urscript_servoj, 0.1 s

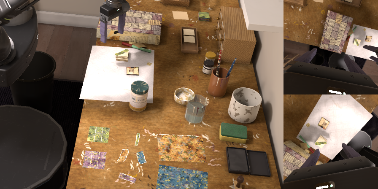R joints -19 49 24 88 -38 64 98, 477 91 133, 0 0 -100, -63 -78 0, 89. L joints -21 7 -34 97 -16 74 -8, 458 355 278, 0 0 -100, 0 -100 0, 110. Torso joints 514. Camera 570 -1530 1206, 3 76 -65, 99 4 9
servoj([-0.3255, 0.8607, 0.4159, 1.5375, -0.6631, 1.1239, 1.7139]) # right
rq_move(49) # right
servoj([-0.3692, 0.1251, -0.5931, 1.6873, -0.2838, 1.2842, -0.1460]) # left
rq_move(0) # left
set_torso([0.514])

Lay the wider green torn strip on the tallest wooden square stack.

halt
